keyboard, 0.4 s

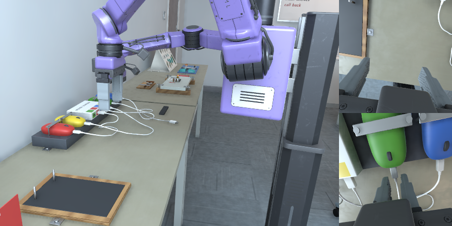R -216 345 1271, -2 100 0, 16 0 99, 21. L -152 222 790, 0 100 0, 17 0 99, 92. Base. Camera 413, 1 30 95, 100 -4 0

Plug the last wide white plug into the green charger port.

R> d29 r15 s11 q15 l1
